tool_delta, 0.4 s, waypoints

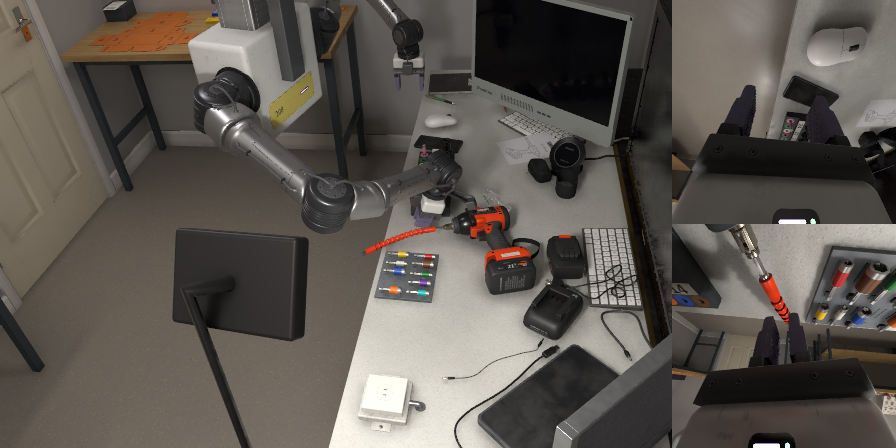R 105 1003 1246, -29 95 14, -2 14 -99, 15. L 133 921 1845, 0 100 0, 98 0 -19, 64. Base. Camera 1091, -7 62 78, 99 12 0

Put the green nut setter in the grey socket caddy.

R496619491498460524500 L500500500 B500500500
